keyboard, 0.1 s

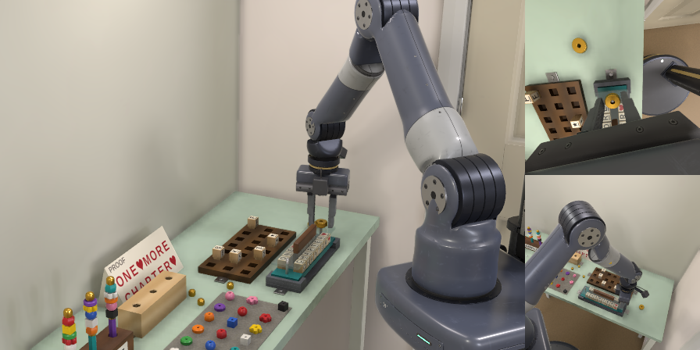R 144 770 1781, 0 100 0, 98 0 -22, 32. Base. Camera 836, 1 35 94, 100 -2 0

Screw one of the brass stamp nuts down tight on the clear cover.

> q7 x32
